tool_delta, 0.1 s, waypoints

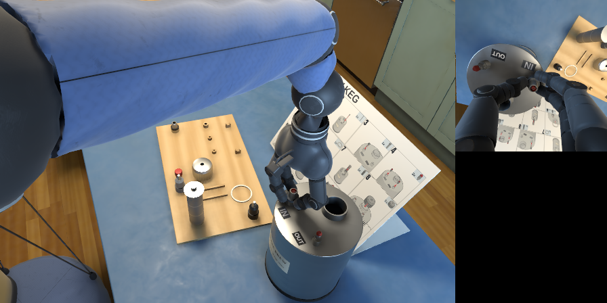R 135 605 439, 0 100 0, -61 0 79, 11, tips 0 -17 175, 15 15 177, -15 18 178. Base. Camera 845, 0 73 68, 100 0 0

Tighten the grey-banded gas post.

R502501505500500557489t500530484i500478490m500475488 B500500500
